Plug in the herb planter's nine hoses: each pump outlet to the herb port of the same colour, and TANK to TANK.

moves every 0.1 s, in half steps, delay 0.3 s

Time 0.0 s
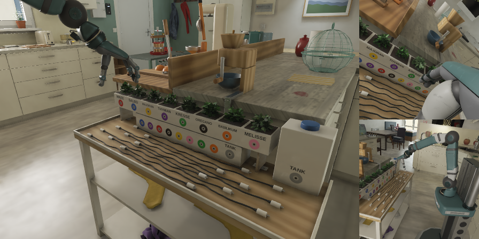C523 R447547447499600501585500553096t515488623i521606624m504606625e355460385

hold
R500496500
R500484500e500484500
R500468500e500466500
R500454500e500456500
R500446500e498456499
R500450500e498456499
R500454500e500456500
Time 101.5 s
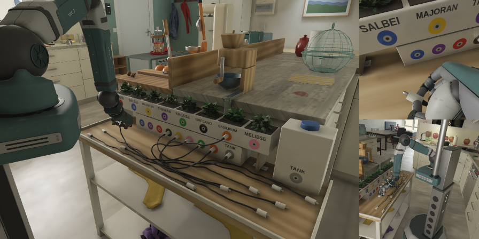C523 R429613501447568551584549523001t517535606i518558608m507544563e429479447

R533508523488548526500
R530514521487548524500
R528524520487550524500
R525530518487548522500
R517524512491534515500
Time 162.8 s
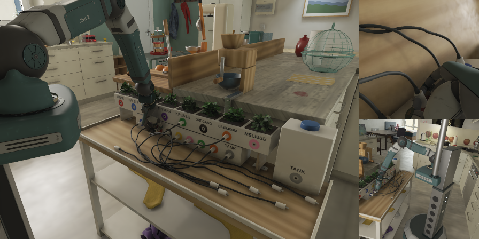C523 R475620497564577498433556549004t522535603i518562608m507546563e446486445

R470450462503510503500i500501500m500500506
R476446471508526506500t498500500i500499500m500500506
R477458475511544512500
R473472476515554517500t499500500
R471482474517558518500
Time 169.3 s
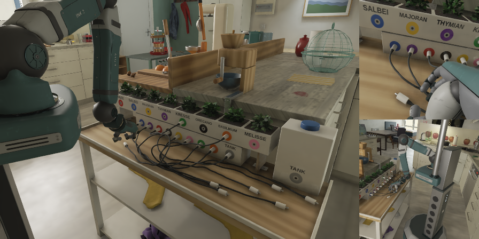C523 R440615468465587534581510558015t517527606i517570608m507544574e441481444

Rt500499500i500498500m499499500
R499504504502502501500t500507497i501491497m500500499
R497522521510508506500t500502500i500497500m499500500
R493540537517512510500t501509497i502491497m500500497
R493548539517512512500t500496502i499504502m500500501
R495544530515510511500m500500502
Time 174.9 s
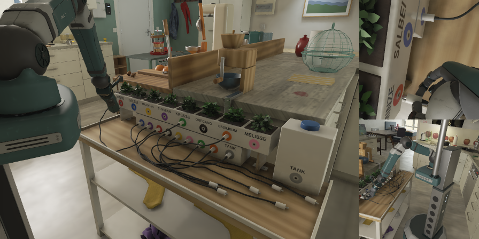C523 R414600539480532592525593473002t517534606i520558609m507545562e415483449

R509496512t504518490i503481487m500500501
R507496511t505521488i503478484
Rt506523485i505476481
Rt506526482i506474479
Rt506528480i507472476
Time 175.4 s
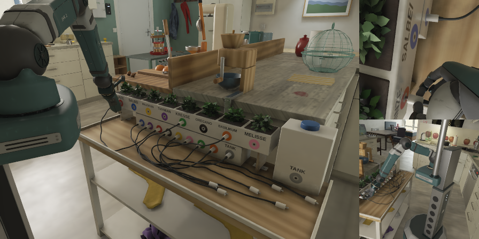C523 R416600541481533592525593472002t515535606i519558609m507545562e416484450

R504498507498502500500t506530478i508471475
R506496515488506503500
R509496520481508505500
R510496524484506504500
R510496522490504500500
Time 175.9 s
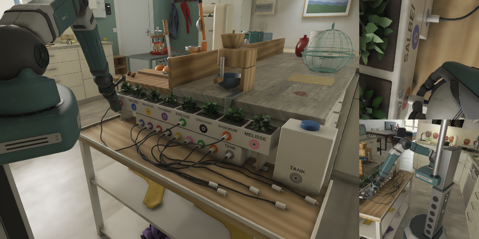C523 R417600541481534592524592470002t516535606i518558609m507545563e416484450

R509494520494502501500
R510496522
R510496522
Rt508526481i508469474
R509498518
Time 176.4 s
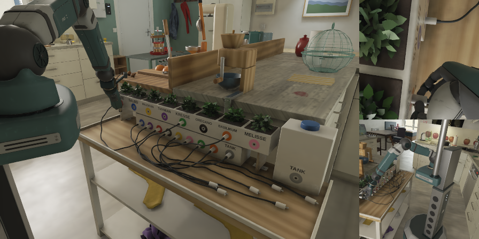C523 R418600544484544588521589459001t514537605i518561610m507545563e417486450

R509498518
R508498515t506517490i505478486
R503500505t501503499i501495499
R500500500t500498500i500502500
R498500499t500496501i499504500
R496496491t501493500i499509499m500499502
R496486466t503491502i499507498m500499505
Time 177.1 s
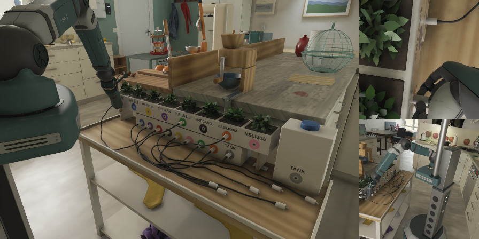C523 R418600544485544589520589459001t512537604i518560610m507545563e417485450

R498472443501492496500t504494501i500503498m500498507
R509454428503478487500t504497501m500499507
R530448420503468479500i500499500m500500506
R559462415503464472500i500499500
R580482414503466470500m500500503
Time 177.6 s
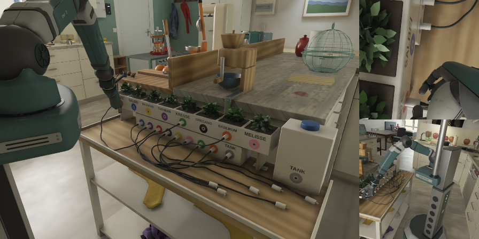C523 R418597538483543589522589460013t514528606i517568608m507544567e417479447

R590494416503470470500
R593498417501474471500
R593498417499476469500
R592500415499476469500
R592500415499478469500
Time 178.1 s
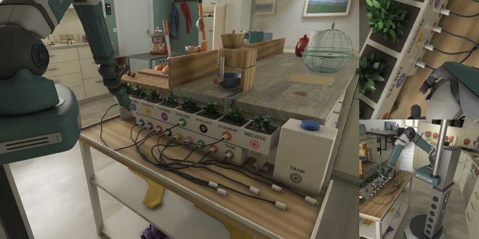C523 R432589515469547583552581474012t517527606i517567608m507543574e426464438

R593498417496480468500
R593498417492480469500
R592500415490482469500
R592498415490482469500
R592498415488484468500
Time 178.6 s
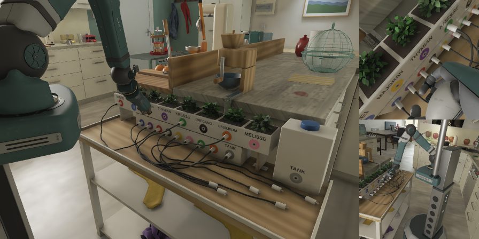C523 R455589493466557575577563486012t517527606i517567608m507543574e439459430

R591498417486484468500
R590500416484484469500
R590498416482484469500
R590498416480486470500
R590498416478484470500
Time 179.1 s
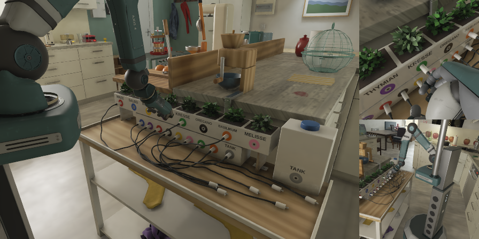C523 R479589471473573563592538495012t517527606i517567608m507543574e453456420

R590500416477484473500
R590500416475484473500
R590500416473484474500
R588498414471484474500
R588498416469482477500
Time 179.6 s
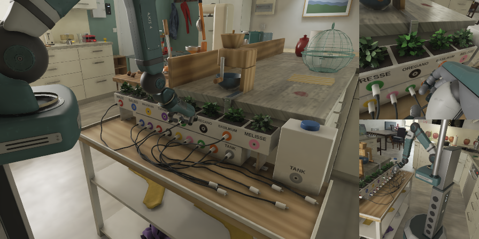C523 R502589449487588545599513505012t517527606i517567608m507543574e464455408

R588500416467482477500
R588500416468480479500
R588500416466480480500
R588500414464480480500
R588502414465478482500
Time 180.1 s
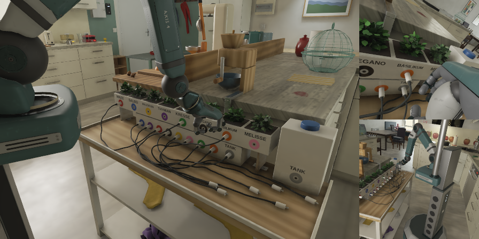C523 R525590427502598520598494520012t517527606i517567608m507543574e472456396

R586502417463478483500
R585506419461476485500
R581516422461474485500
R571538431459472485500
R560560442459470485500
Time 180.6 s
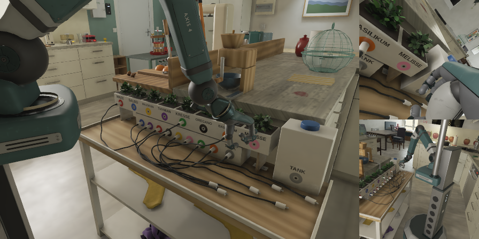C523 R550590402518597487589489544012t517527606i517567608m507543574e482462384

R545578456460468487500
R532586465462470489500
R526590473465470490500
R521578478471476491500
R512544489484486494500
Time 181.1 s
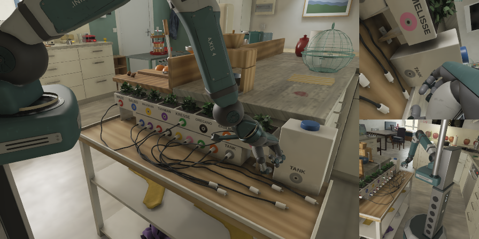C523 R567603386536585461574500568012t517527606i517567608m507543574e493479380

R501514498
hold
R498500500
R500506500502502501500
R502526500509508502500
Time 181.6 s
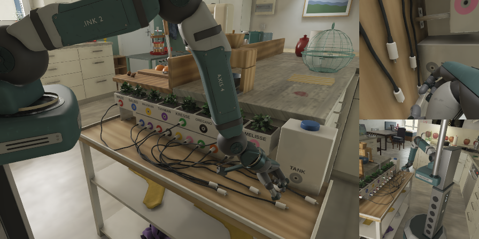C523 R571616382546575453564509577012t517527606i517567608m507543574e498490379

R502540500511510503500
R502540501509508502500
R500532502
R499526502
R498520500
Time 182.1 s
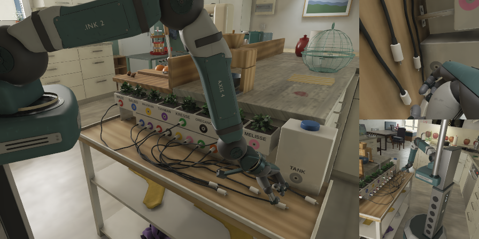C523 R571622382542578454567506574012t517527606i517567608m507543574e499495379

R500510500
hold
hold
Rt501503500i501496500
Rt501504500i501495500
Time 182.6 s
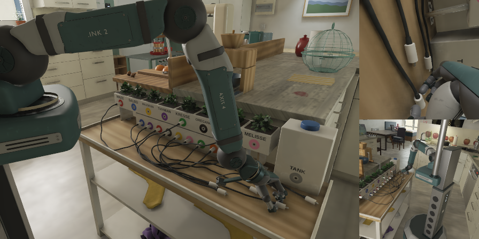C523 R571627382542579455568505573012t517527606i517567608m507543574e500499379

Rt501504500i501495500
Rt500503500i500495500
Ri500495500
Rt500502500i500495500
Rt500500499i500498499
Rt501511494i502489493m500501498
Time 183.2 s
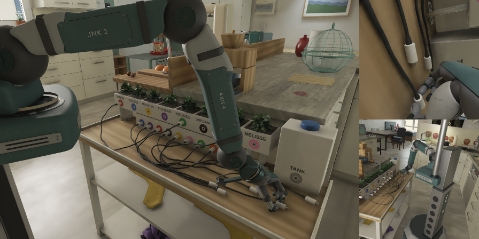C523 R571627382542579455568505573005t518532606i518561608m507543574e500499379

Rt503520488i505481486m500500497
Rt503524485i505478482m500500497
Rt503520488i505480486m500500497
R500480500t502518490i504481488m500500497
R499456502t501514493i503484491m500500497
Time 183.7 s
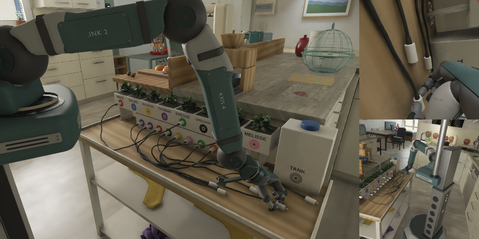C523 R571627382542579455568505573003t518533606i518559608m507543572e500499379

R490426511499498502500i503485491m500500497
R480406519497494505500
R472394530496490507500t500516490i503483488m500500497
R464392536494488508500t501519488i504480486m500500497
R451404550492484510500t501522485i504478483m500500497
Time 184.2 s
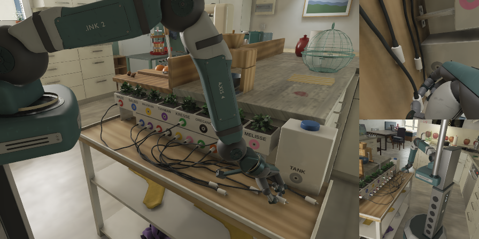C523 R570619383542579455567506574002t519533606i519558609m507543568e498491380

R437422563492480510500t502525483i505476481m500501498
R424448577492476510500t503527480i507474478m500501498
R416472583492474510500t503528479i507473476
R413488588492472508500m500501499
R413496588494470508500
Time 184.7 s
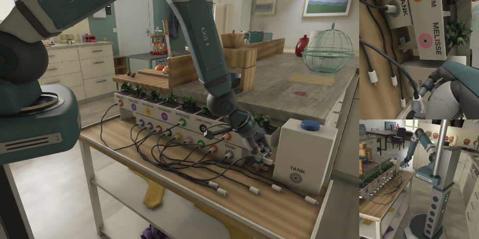C523 R559593395543579457556514581002t519534606i518559609m507544564e485466384

R411500590494470508500
R411502590494468508500
R411502590491468506500
R409500591491466506500
R409500591493466506500t499528477i507473477
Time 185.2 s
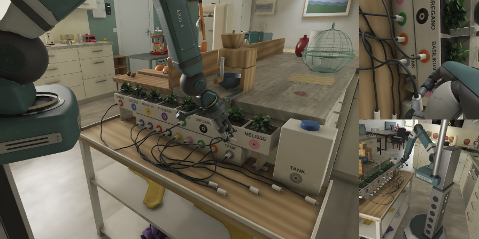C523 R537589417548580463533523592002t521534607i518558608m507545562e474457395

R408500593493466506500
R408500593491464506500
R407500591491464504500
R409502591493464504500
R407502591493464504500
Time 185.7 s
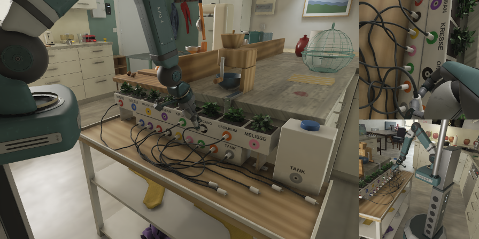C523 R515589440554580472503531595002t522534607i518558608m507545562e463454407

R407500591491464504500
R407500591491466504500
R407500591492466502500
R407500591492466502500
R409502589492468502500
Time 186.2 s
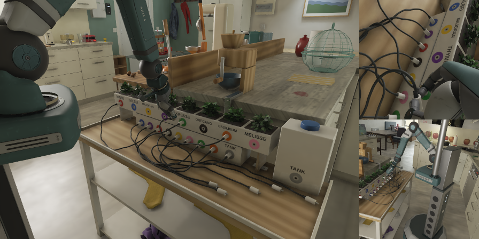C523 R492589463558580484471538588002t522534607i518558608m507545562e452454418

R410504586490468502500
R414512585492470500500
R421524580492472500500
R435544568492478500500
R452562555492482500500
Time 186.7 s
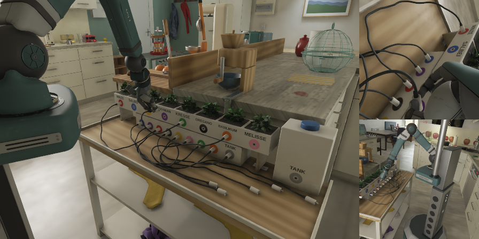C523 R468590488560580496444545570002t522534607i518558608m507545562e438459431

R471552534t498528477
R487522514498496500500
R494502501t498527477
Rt498524481i506475481m500500499
Rt498518487i505478484m500501498
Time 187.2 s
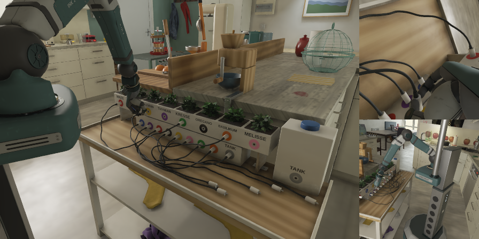C523 R456601503560580500434549557002t521534607i518558608m507545562e434471441

R500500500498500500500t500513492i504481488
R502498501488498503500t501509495i503484490
R503500505478496503500t503509495
R504500507472494505500i503485490m500499501
R503500505470494505500
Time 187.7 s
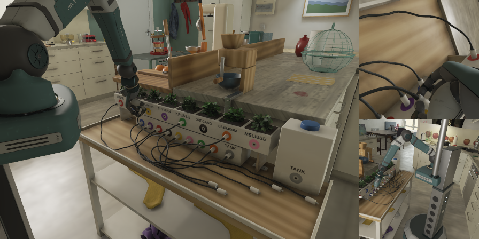C523 R456601503560580500434549556001t513537605i518558608m507546561e434471441

R503498505472494505500
R503500505477496506500t504513493i504483488m500500501
R509500510486498503500t503511494i503485490
R512500516
R512500516
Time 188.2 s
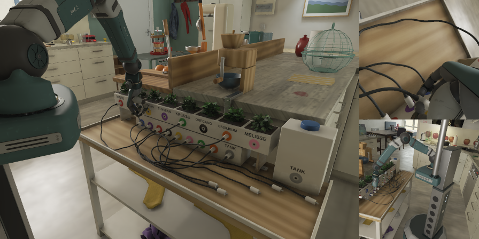C523 R456601504557581483429558539001t513535605i518558608m507545561e435479445

R510500514500500500500t504511495
R507498511t504513493i502484489
R506498507t505516491i502482487
Rt506519488i503479485
Rt507522486i504477483
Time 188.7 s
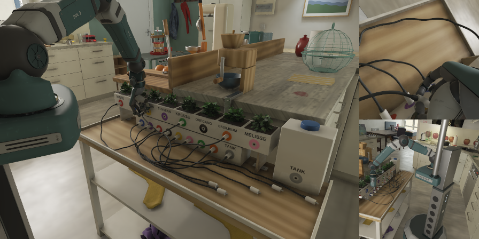C523 R458601506556580480428559536001t513535605i520558608m507545562e436482447

Rt508524483i505475480
R498500499t508526482i505474479
R492500492502500500500t509526482
R488500484500498500500
R484500479t508523484i505476481
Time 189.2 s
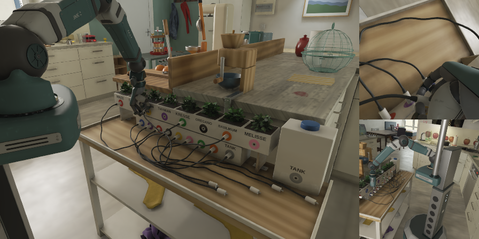C523 R459601507556580480428559535001t513536605i519557607m507545562e436482446

R488500484t508520487i504478484m500500499
R494500493t508517490i504481487m500501498
Rt507513493i503484490
Rt506511494i503486491
Ri503486491m500499501
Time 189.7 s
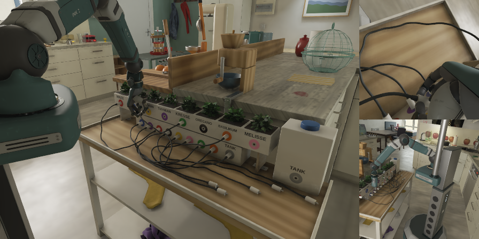C523 R456601503556580481427559535001t513536605i519557608m507545562e435479446

R500500500502502500500
R504504499510508498500
R508508500520516497500
R510508500524520496500
R508508500524520498500
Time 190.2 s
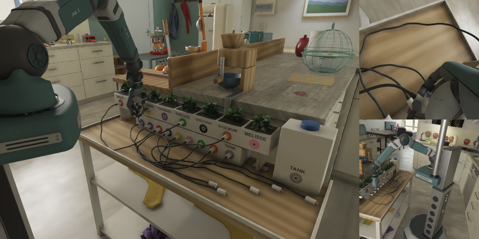C523 R456601503556580481428559537002t518534606i519557608m507545561e435479445

R508510500524520498500
R508508500522518499500
R512504505512512499500
R513500511504504499500
R512500516
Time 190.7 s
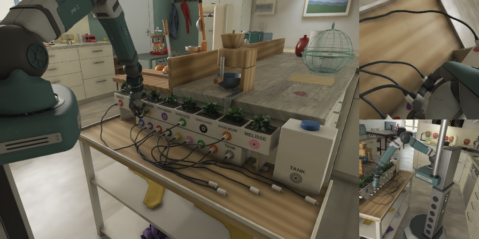C523 R458604503555582487437552558002t519534606i519557608m507545561e436476443

R510500516
R507498511t501514493i503485490m500500501
Rt500517491i504483488
Rt500520488i504480486
Rt501523485i505478483
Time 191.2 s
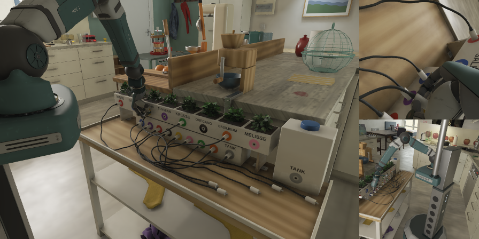C523 R461605506555583489440549564002t520534606i519557608m507545561e437477444

Rt502525483i506476481
R501498506496502501500t503527480i506474478
R504498507491504504500
R504498509485506506500
R505500511483508506500
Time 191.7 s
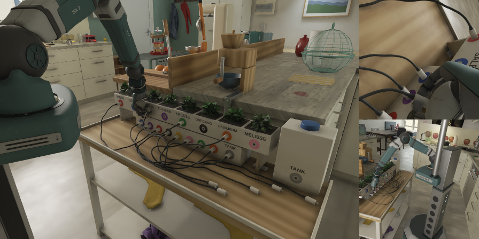C523 R461605506555583489440549563001t518534606i519557607m507545562e437477444

R507500511485506506500
hold
hold
hold
R508496508490500502500
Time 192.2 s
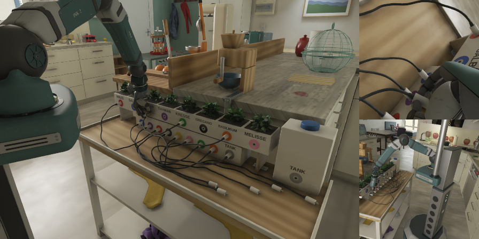C523 R461605506551583477440554559001t519535606i519557607m507545562e438481446

R508494508483498504500
R509494510486498503500
hold
hold
hold
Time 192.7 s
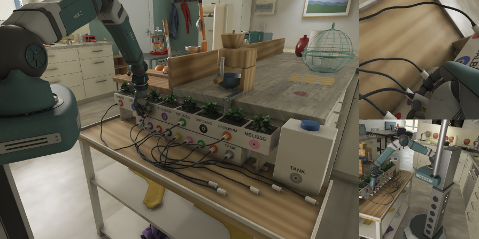C523 R461604506550582472438557554001t519535606i519557607m507545562e438483446

R498496500
R489498490498502500500
R483500480498500500500
R481502474498498500500t503525481i506475480
R487500481t502522485i505478484m500500499
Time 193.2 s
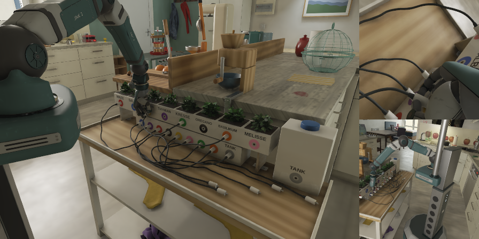C523 R461604505551582472438557554001t519535606i519558607m507545562e438482446

R494500493t502519488i504481487m500501498
Rt501515491i503484490
Rt501512493i503487492
Rm500499501
hold
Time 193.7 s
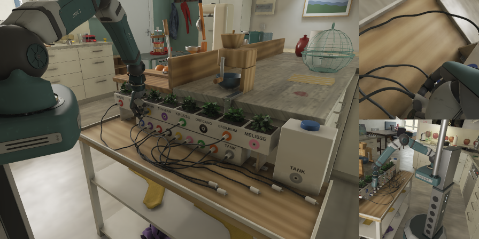C523 R458604501551582472437557553001t519535606i518557608m507546561e436480445

hold
R505500505502496500500
R511500512502490500500
R514500515501490498500
R512502514502494500500
